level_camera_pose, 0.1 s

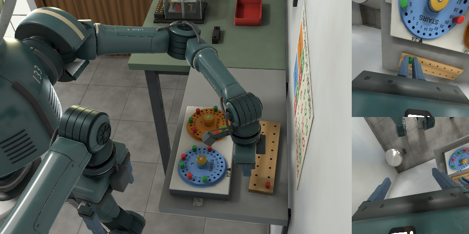R -176 638 403, 0 100 0, 36 0 93, 110. L 101 822 598, 6 100 -1, 18 0 98, 11. Base. Camera 885, -7 72 69, 100 9 0
R456660351500600500536500593110 L525705399506600499518500598011 B500500500

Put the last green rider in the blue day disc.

R456659351 L517701407506600499518500598007
